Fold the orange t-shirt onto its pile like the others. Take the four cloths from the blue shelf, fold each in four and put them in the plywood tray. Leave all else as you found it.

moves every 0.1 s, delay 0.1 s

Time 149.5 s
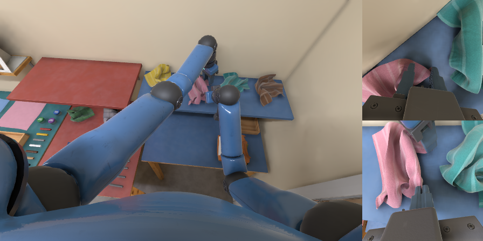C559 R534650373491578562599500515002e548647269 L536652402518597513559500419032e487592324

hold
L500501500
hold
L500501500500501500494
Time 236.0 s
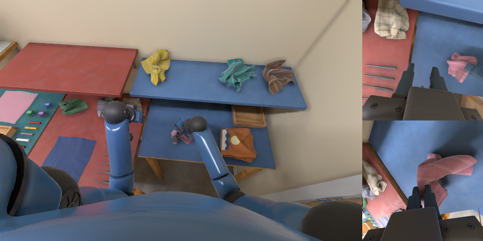C559 R493689347461584538570554453011e546652253 L448656345505589545599500490034e446653255

R507494504509509512500
R508492504509509512500
R509490504508509511500
R511489503508509511500
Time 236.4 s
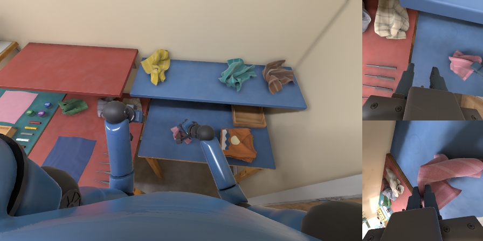C559 R497685349453568556549573453011e551653241 L448656345505589545599500490034e446653255

R512488502508509511500
R513488501508509510500
R511489500507507509500
R508492500505505506500
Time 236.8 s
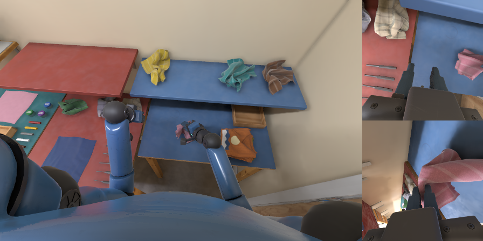C559 R503680350451553569531585457011e554653233 L448656345505589545599500490034e446653255

R504495500503503503500
R502499500
hold
hold
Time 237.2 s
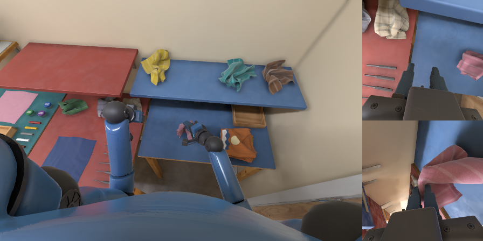C559 R504679350452550572528587459011e555653231 L448656345505589545599500490034e446653255

hold
hold
hold
hold
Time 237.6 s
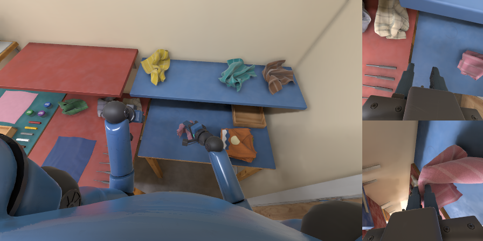C559 R504679350452550572528587459011e555653231 L448656345505589545599500490034e446653255

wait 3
R506502497499507500500
R512505493498514499500
R514506492499516499500
R514507494499516500500
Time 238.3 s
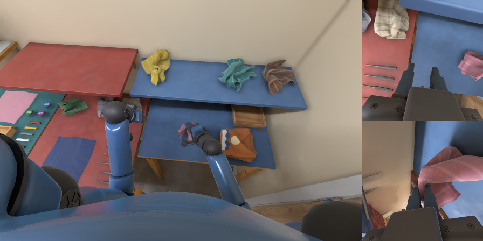C559 R508681348465551578521586453011e557653227 L448656345505589545599500490034e446653255

R513509496499516500500
R512511498499516499500
R512511499499516499500
R511511500499515500500
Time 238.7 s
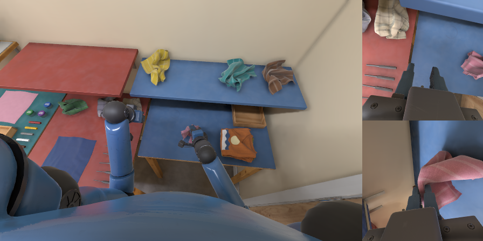C559 R513685347482553583511585448011e558652226 L448656345505589545599500490034e446653255

R510513502498514500500
R510516505497512500500
R510518509497512500500
R508518513496511500500
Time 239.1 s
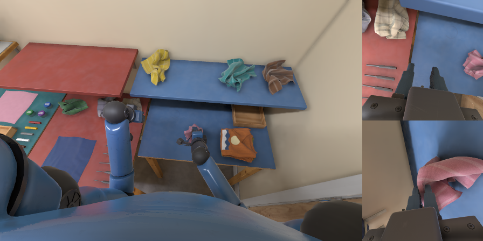C559 R518692349501556583499583444011e556653231 L448656345505589545599500490034e446653255

R506517516495507500500
R504515517494503500500
R504514519494502500500
R504513521494501501500
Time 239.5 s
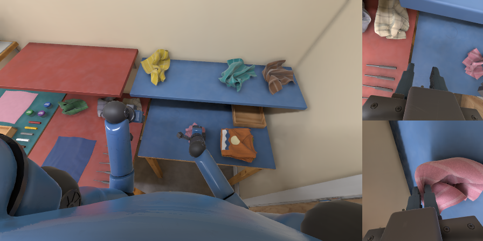C559 R520699357507562578494578438011e551653240 L448656345505589545599500490034e446653255

R503512521494501501500
R502511521494501500500
R502510520493501500500
R502509519493500501500
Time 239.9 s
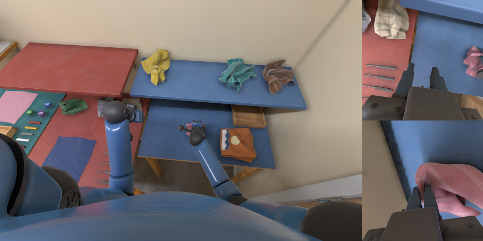C559 R522705366508570571493572431011e547652251 L448656345505589545599500490034e446653255

R502508518494500501500
R502508518493500501500
R502507518493500501500
R502506516494500501500
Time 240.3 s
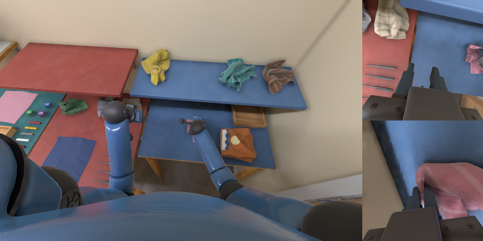C559 R522708374507576564492565424011e545650260 L448656345505589545599500490034e446653255

R501503509496500500500
hold
hold
hold
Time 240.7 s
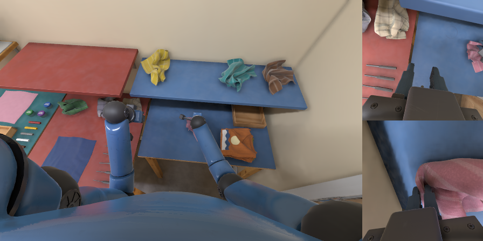C559 R523709377507579561492561421011e543648266 L448656345505589545599500490034e446653255

R500500500
hold
hold
hold
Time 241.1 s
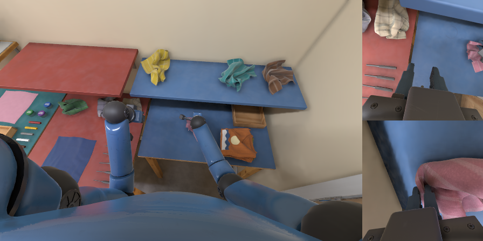C559 R523709377507579561492561421010e543648267 L448656345505589545599500490034e446653255

hold
hold
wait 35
R500501500500500500525
R501502500
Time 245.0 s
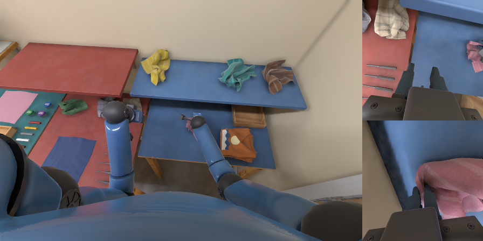C559 R523709377507579561492561421010e543648267 L448656345505589545599500490034e446653255

hold
hold
R500500500
hold
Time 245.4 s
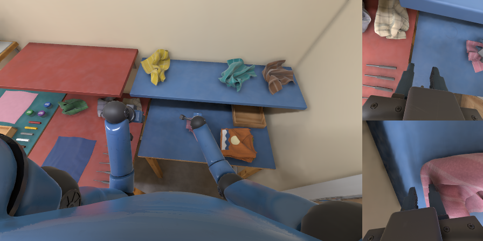C559 R523710377507579561492561421036e543648267 L448656345505589545599500490034e446653255

hold
hold
R500498499
R500491495501500500500
R500483490
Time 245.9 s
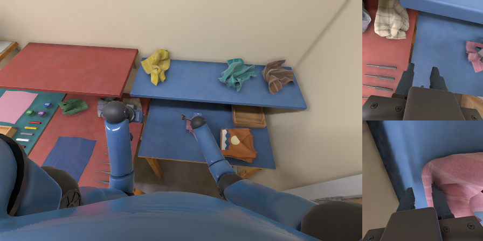C559 R523709377507579561492561421035e544648265 L448656345505589545599500490034e446653255

R500473484502499500500
R500468477503497500500
R502475469503493499500
R504485464502489497503
